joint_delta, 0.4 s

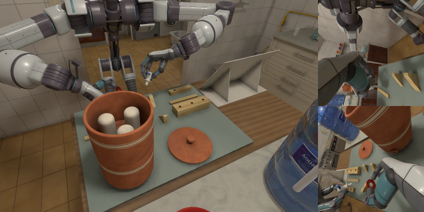R joints 96 65 -79 118 117 -47 63, 572 -82 191, -51 81 -30, 75 24 -61, 17, tips 25 31 134, 26 82 135, 9 55 81. L joints 119 68 -102 127 -36 42 62, 515 80 203, 36 -60 -72, 72 67 -20, 0, tips 25 -49 151, 30 -63 153, 6 -71 153. Torso joints 462. Base. Camera 1247 -149 656, -71 28 -64, 35 94 2

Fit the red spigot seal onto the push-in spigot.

R466522521513598541553485t500502498i501495498m500500500 L432465568482539495312500t499484494i500512495m500507497 B500500500
